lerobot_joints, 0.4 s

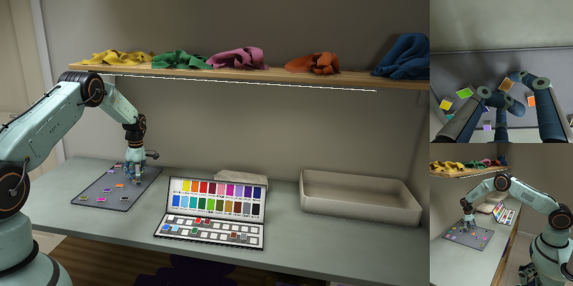R joints 2 55 68 0 51 -150, 616 -22 842, -1 0 -100, -85 53 1, 36, tips 0 28 102, 22 12 147, -22 12 147. Torso joints 289. Base. Camera -494 -592 1476, 91 20 -36, 22 -98 2
{"j1.pos": 1.9, "j2.pos": 54.5, "j3.pos": 67.5, "j4.pos": 0.3, "j5.pos": 51.3, "j6.pos": -149.9, "grip.pos": 26, "thumb_x.pos": 0.0, "thumb_y.pos": 28.4, "thumb_z.pos": 102.4, "index_x.pos": 21.8, "index_y.pos": 11.9, "index_z.pos": 147.0, "middle_x.pos": -22.1, "middle_y.pos": 12.1, "middle_z.pos": 146.8, "t1.pos": 289.4, "forward.pos": 0.0, "left.pos": 0.0, "turn_left.pos": 0.0}

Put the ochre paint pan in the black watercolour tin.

{"j1.pos": 1.9, "j2.pos": 54.5, "j3.pos": 67.6, "j4.pos": 0.3, "j5.pos": 51.3, "j6.pos": -149.9, "grip.pos": 14, "thumb_x.pos": 0.0, "thumb_y.pos": 28.3, "thumb_z.pos": 102.2, "index_x.pos": 13.9, "index_y.pos": 9.7, "index_z.pos": 145.1, "middle_x.pos": -13.2, "middle_y.pos": 9.6, "middle_z.pos": 145.6, "t1.pos": 289.4, "forward.pos": 0.0, "left.pos": -0.2, "turn_left.pos": 0.0}
